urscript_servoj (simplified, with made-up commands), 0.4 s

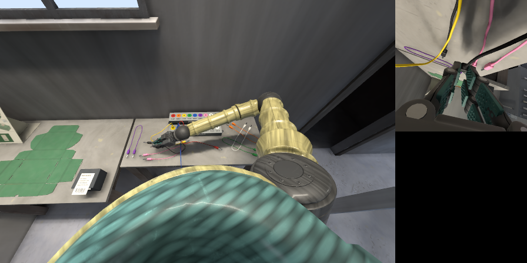R joints 60 52 83 119 30 22 29, 627 -27 78, 41 70 -59, -89 45 -8, 13. Torso joints 822. Base. Head -30 54. Camera 113 -38 840, 50 -29 -81, -51 -86 0
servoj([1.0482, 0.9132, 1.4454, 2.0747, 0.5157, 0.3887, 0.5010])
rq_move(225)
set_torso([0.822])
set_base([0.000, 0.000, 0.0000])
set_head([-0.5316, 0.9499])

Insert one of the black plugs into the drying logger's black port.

servoj([1.3079, 1.0404, 1.1906, 2.2360, 0.7421, 0.5410, 0.2380])
rq_move(255)
set_torso([0.823])
set_base([0.000, 0.000, -0.0001])
set_head([-0.5288, 0.9481])
